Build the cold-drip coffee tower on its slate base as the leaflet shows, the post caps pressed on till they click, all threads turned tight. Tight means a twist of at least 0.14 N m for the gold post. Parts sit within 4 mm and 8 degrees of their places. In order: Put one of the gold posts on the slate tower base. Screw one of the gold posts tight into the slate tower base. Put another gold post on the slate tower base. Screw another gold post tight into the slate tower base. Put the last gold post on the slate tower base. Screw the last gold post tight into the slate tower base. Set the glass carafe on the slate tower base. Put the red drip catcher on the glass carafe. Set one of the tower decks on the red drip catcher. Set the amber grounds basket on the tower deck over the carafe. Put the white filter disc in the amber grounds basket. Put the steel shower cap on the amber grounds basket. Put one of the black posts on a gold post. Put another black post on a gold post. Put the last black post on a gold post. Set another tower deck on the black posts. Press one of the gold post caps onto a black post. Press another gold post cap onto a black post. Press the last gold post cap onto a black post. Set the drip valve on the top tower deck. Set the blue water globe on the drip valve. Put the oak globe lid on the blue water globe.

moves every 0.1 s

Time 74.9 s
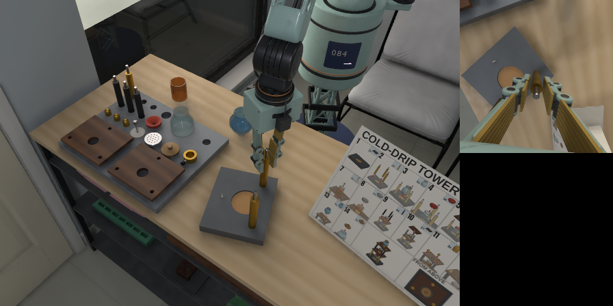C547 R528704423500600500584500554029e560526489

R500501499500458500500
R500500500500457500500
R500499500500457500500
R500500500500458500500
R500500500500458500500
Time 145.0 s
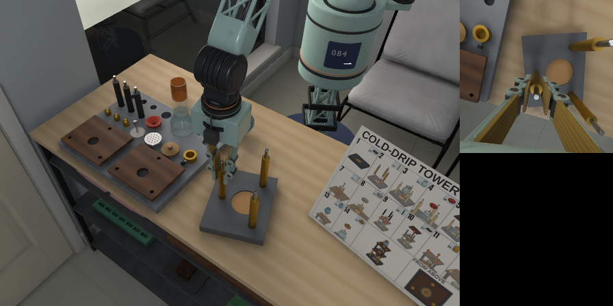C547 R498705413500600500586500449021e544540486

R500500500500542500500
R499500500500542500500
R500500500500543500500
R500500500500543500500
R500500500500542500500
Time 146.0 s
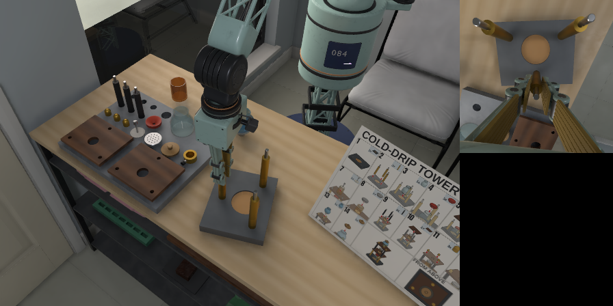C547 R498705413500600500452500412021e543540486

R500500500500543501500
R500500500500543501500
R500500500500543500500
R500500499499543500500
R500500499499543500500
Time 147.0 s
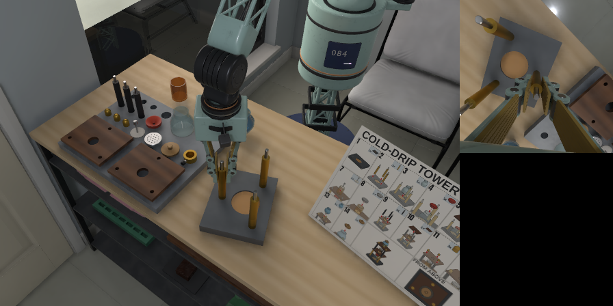C547 R498705413500600500400500502021e543540486

R500500500500501500513
hold
hold
hold
hold
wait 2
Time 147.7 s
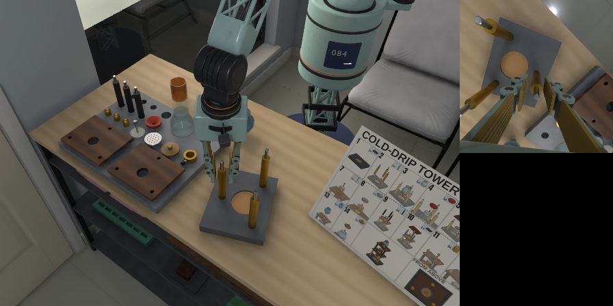C547 R498705413500600500400500503034e543540486

hold
R500493500
R500483500
R499467501
R498456504500499500500
R495450510500497500500
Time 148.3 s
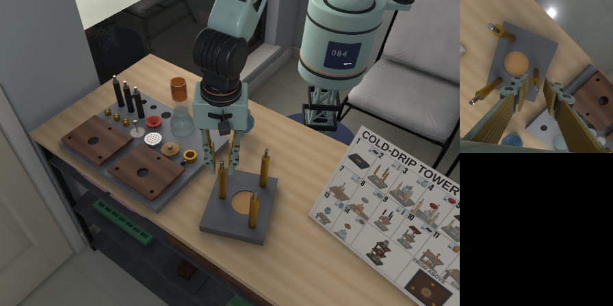C547 R497693413500600499400500503034e546533491

R492455519501495500536
R484475533501492500500
R478496546501488499500
R474512554501486499500
R473518556501486499500
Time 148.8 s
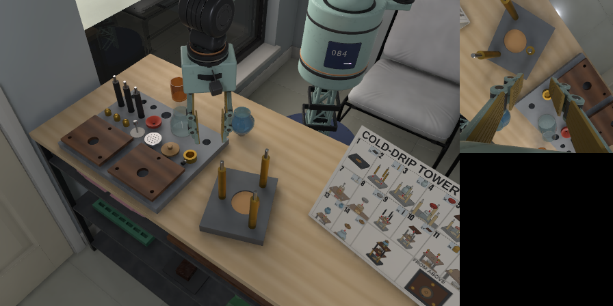C547 R488683431500600499401499486065e543522504

R473519556501486500500
R473519556501485500500
R474519555502485500500
R474519555502486501500
R474519555502486501500
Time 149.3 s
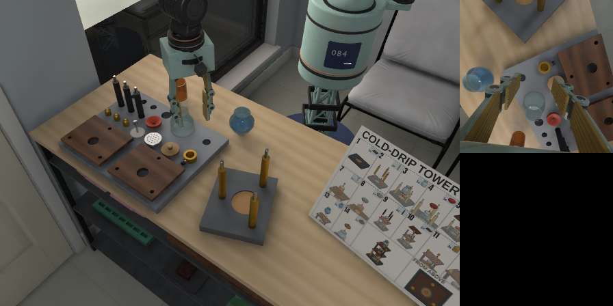C547 R474693460500600499408500460070e530521516

R475518553501486501500
R478517545501488500500
R483515536502491500500
R489511524502494501500
R494507515502496501500
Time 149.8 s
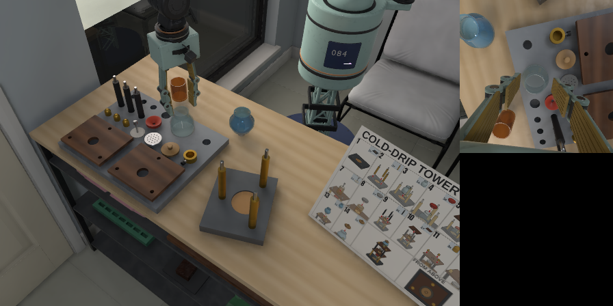C547 R464701481501600499418500443070e520522526

R497503507
R499502502501500501500
hold
hold
R500504500
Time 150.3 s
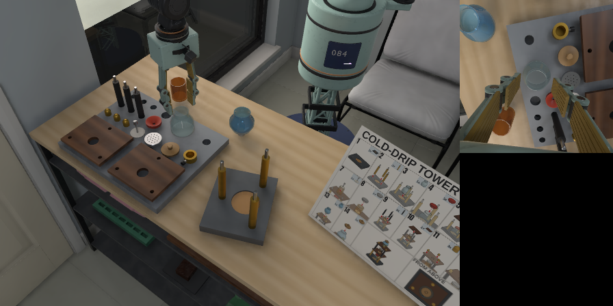C547 R463702483500600500419500442070e519523526

R501508500
R500513500
R500514500
R500512500
R500508500
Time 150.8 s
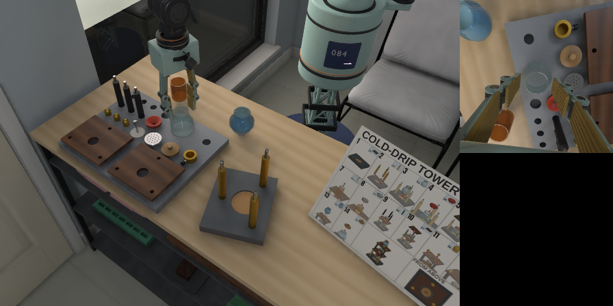C547 R463708483500600500419500442070e517526524

hold
R500501500
hold
R500500500500500500470
hold
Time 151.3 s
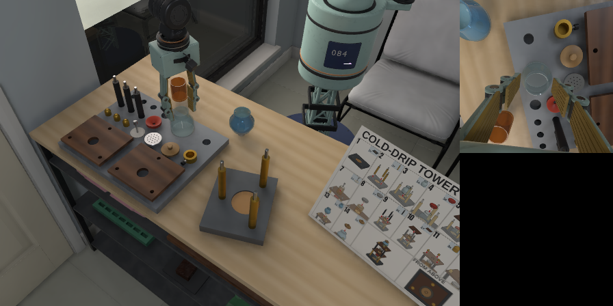C547 R463709483500600500419500442070e516527524

hold
hold
hold
hold
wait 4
R500493500
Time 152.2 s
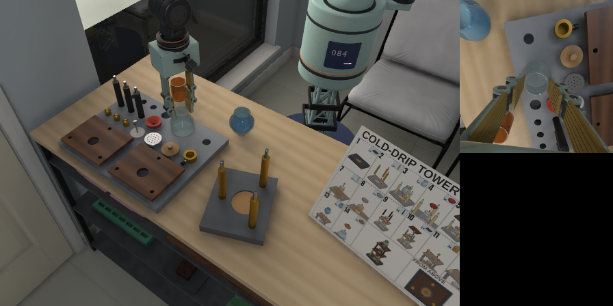C547 R463709483500600500419500442051e516527524

R501484498
R506469492500498500500
R511459484500496500500
R520457471501493500500
R527463460501490499500
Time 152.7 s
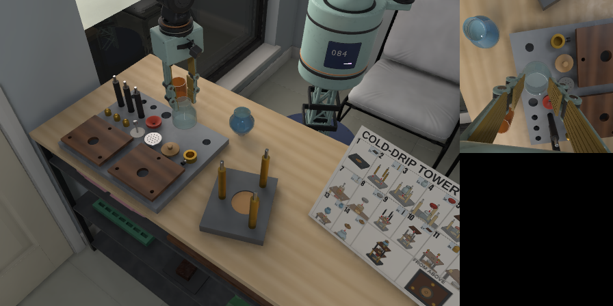C547 R468693477499600499422499437051e526517525

R531469453501488499500
R531469451500488499500
R532469451499488499500
R532470451499488499500
R532470452499488499500
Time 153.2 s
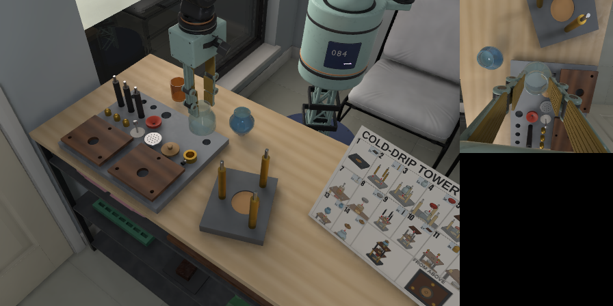C547 R484677452499600501437500422051e542512517

R532470452499488499500
R532472451499488499500
R532474451499488499500
R533479449499488499500
R534489449499488499500
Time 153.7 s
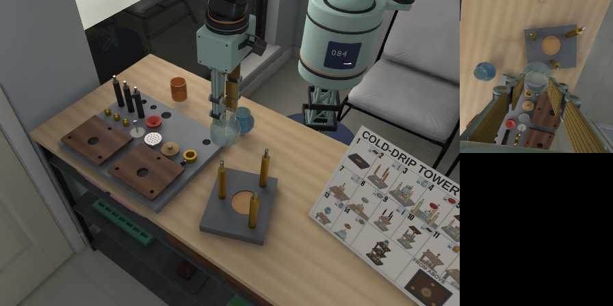C547 R502662427499600501456501410051e555511508

R531508454499489499500
R525526463498490499500
R515546476498494499500
R507558487498497499500
R504565493498498500500
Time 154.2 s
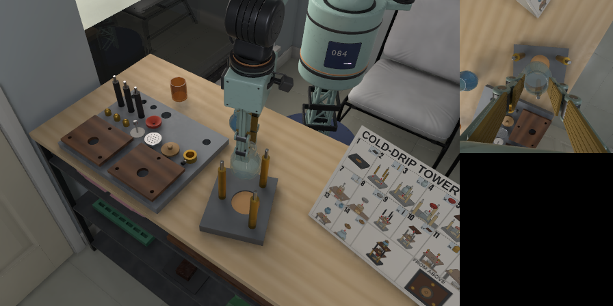C547 R513678410500600502469502405051e558523493

R503562496
R503553496498499501500
R501544497
R500530499
R500519500499500500500
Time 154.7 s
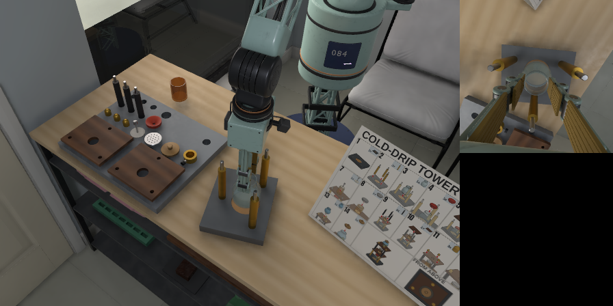C547 R514703408500600501471501404051e554537483

R500508501
hold
hold
hold
R500501500
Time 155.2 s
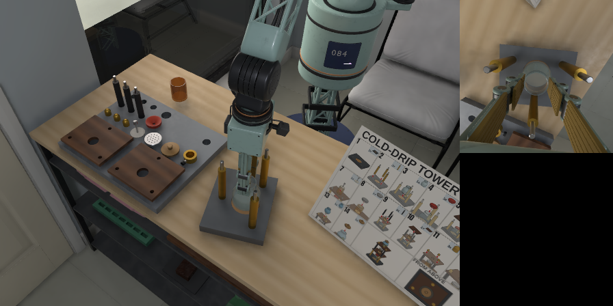C547 R514705408500600500471500404051e553538482

R500503500
R500505500
R500505500
R500504500
R500504500
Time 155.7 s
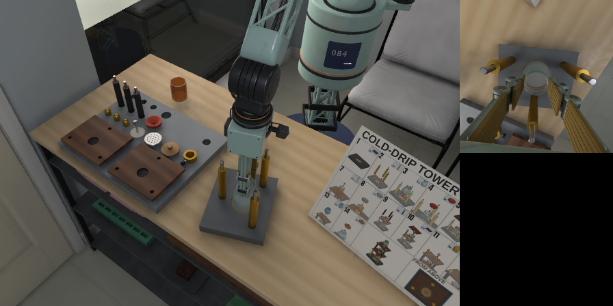C547 R514708408500600500471500404051e553539482

R500504500
R500503500
R500501500
hold
hold
R500501500499500500514
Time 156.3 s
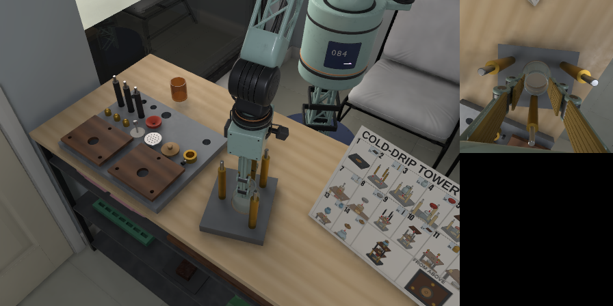C547 R515709408500600500471500404051e553540481

hold
R499501500500500500500
hold
R500501500
hold
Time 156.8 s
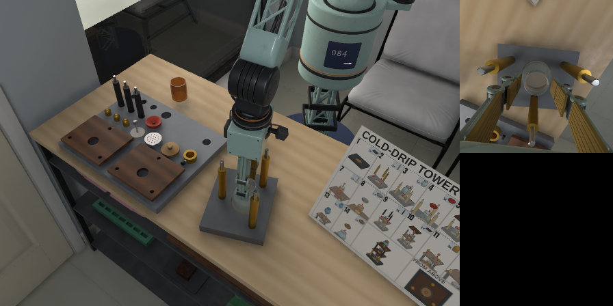C547 R514709408500600500471500404065e553540481

hold
hold
R500499500
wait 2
R500492500
R499482501
R496465505500499500500
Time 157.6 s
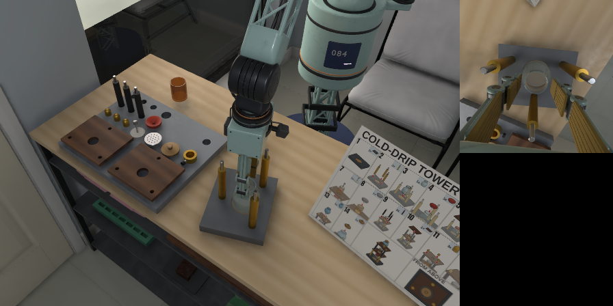C547 R514705408500600500471500404065e553538483

R492452509500498500503
R486443515500498500500
R480444522501497499500
R470462532501496499500
R461482542501495499500
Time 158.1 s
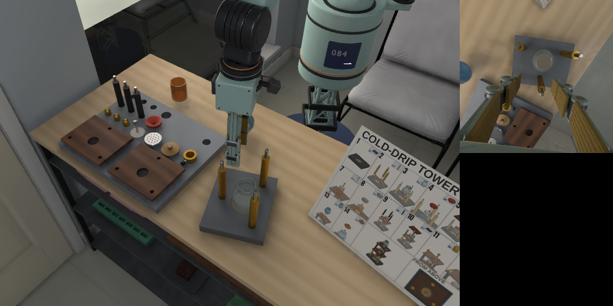C547 R505680417499600499476499403068e553521497

R456502548501494499500
R454513548502493500500
R456521548502493500500
R458526546501494500500
R458529546501494501500
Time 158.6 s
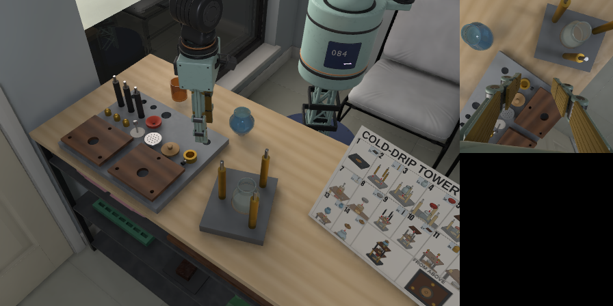C547 R483687442501600499487499401068e537522508

R457529545501494501500
R458530545501494501500
R458530546501494501500
R459529546501494502500
R458529545501494502500
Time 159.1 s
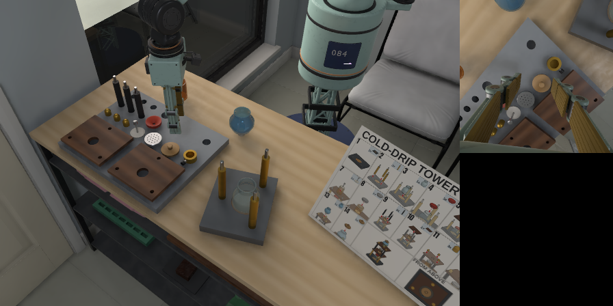C547 R460702465501600499499499400068e519530517

R458528544501494502500
R459528543501494502500
R465526538501495502500
R472522531500496502500
R480516521
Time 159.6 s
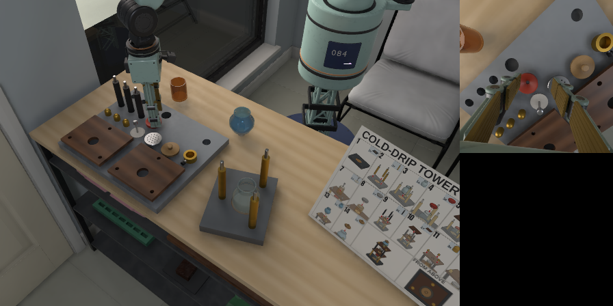C547 R441716485501600499508499400068e502539527

R488510513501499502500
R495504505
R499501501501499501500
hold
R500500499
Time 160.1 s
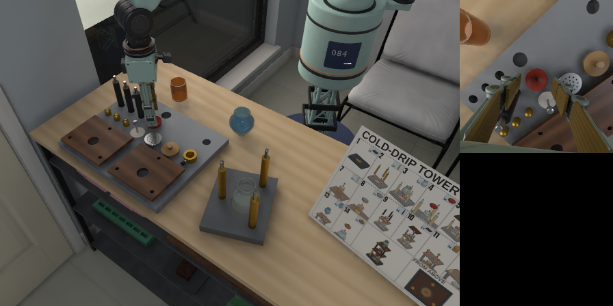C547 R438718489500600500510500401068e500541528

hold
hold
R500504500
R500508500
R500513500
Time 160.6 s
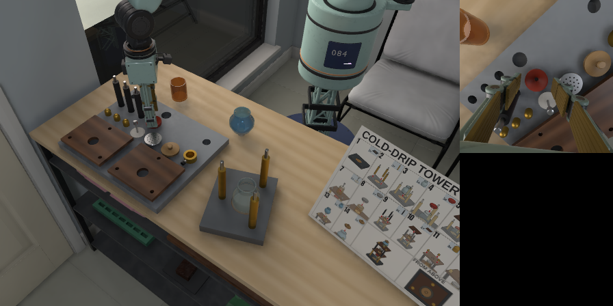C547 R438720489500600500510500401068e499542528

R500514500
R500512500
R500507500
R500503500
hold
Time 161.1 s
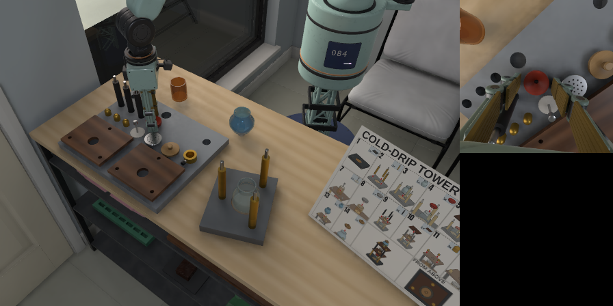C547 R438725489500600500510500401068e498546526

hold
R500499500500500500473
hold
hold
hold
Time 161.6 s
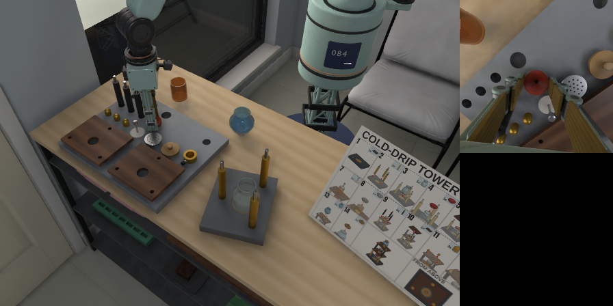C547 R438725489500600500510500401053e498546526

hold
hold
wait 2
R500492500
R502482498
R509467491
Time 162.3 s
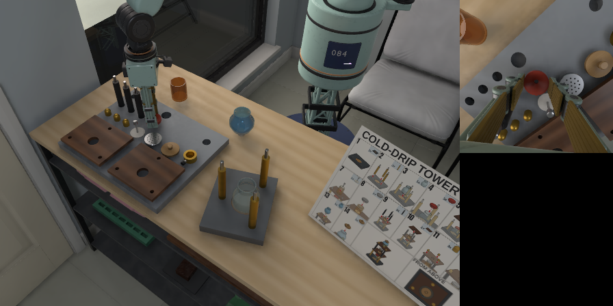C547 R438720488500600500510500401052e499543527

R517460481
R529461468
R539469459
R544474453
R544475452500500499500
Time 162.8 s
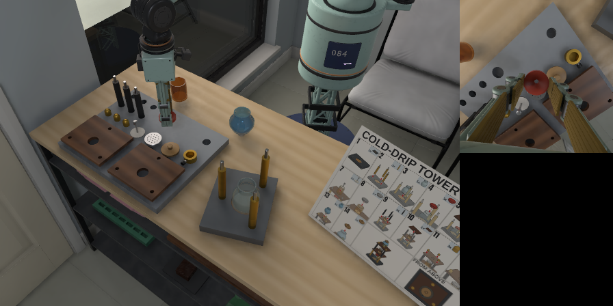C547 R456702469499600500510501400052e515530520

R543475453
R544476453
R544475453
R544475452
R543475452
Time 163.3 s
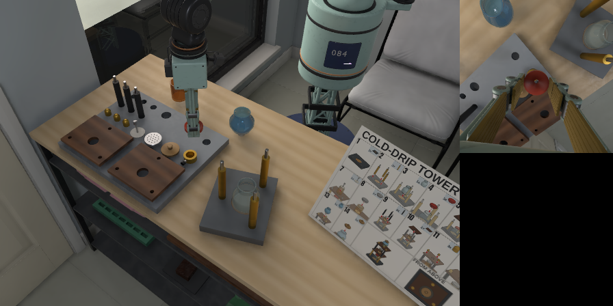C547 R479689445499600501510501400052e534523510

R543475453
R544477453
R544479452
R544486452
R542496453
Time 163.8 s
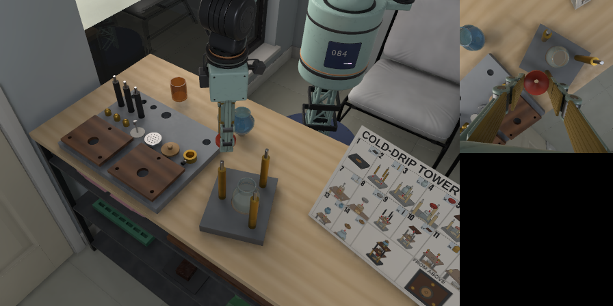C547 R502679421499600501510501400052e550521500

R535520461
R527540470
R518550480
R512545487
R507532493
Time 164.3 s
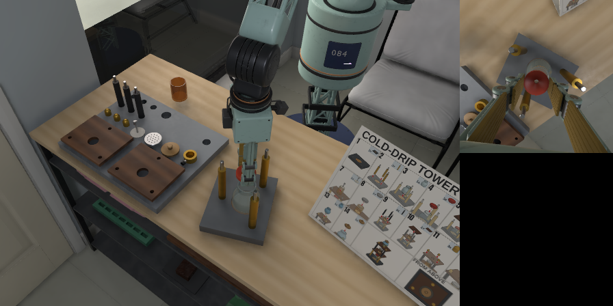C547 R514698409500600501510501400052e554533486

R504520496
R502509499
hold
hold
hold
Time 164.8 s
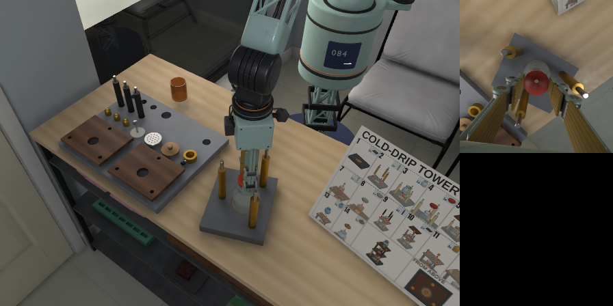C547 R515702408500600500510500400052e554535484

R499502500
R498503500
R498504499
R499504499
R500505500
